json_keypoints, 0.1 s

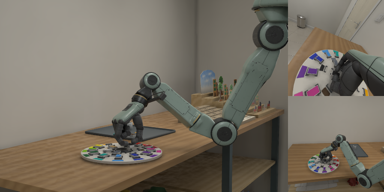R 469 377 35, -12 4 -99, 38 93 0, 5, tips 22 39 129, 24 72 131, 8 54 76, -13 51 67. Base. Camera -444 1566 364, 58 -81 -10, -82 -58 0
{"arm": {"points": [482.4, 372.0, 154.3, 463.8, 365.8, 35.2, 473.2, 388.9, 35.1], "thumb": [22.4, 38.9, 128.5], "index": [24.0, 71.5, 131.2], "middle": [8.3, 54.4, 75.9], "ring": [-13.3, 51.4, 67.5]}, "base": [0.0, 0.0, 0.000]}

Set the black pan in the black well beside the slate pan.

{"arm": {"points": [469.6, 388.4, 150.0, 451.6, 383.7, 31.0, 457.5, 402.9, 31.1], "thumb": [23.3, 45.6, 125.7], "index": [25.2, 65.3, 127.7], "middle": [8.3, 53.6, 76.5], "ring": [-13.3, 50.6, 68.0]}}
